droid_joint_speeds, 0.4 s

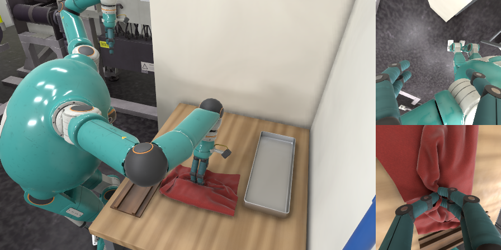R joints 107 92 -77 116 -81 103 -4, 409 -370 902, -20 -26 -94, -58 -75 33, 0, tips 0 -7 144, 12 6 144, -12 5 145. L joints 103 128 -27 133 -30 113 -39, 197 328 1101, -10 -1 -99, -1 -100 1, 106, tips 0 62 145, 12 -61 146, -12 -61 146. Torso joints 384. Base. Camera 209 -950 1583, 21 77 -60, 97 -26 1

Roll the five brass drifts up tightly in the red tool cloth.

[0.06, -0.02, 0.04, -0.02, 0.05, 0.08, 0.01, 0.66, 0.000, -0.018, 0.002, 0.000, 0.034, 0.001, 0.000, 0.037, 0.000, 0.00, 0.00, -0.01, 0.00, 0.00, 0.00, -0.01, 0.15, 0.000, 0.000, 0.000, 0.000, 0.000, 0.000, 0.000, 0.000, 0.000, 0.000, 0.000, 0.000, 0.000]
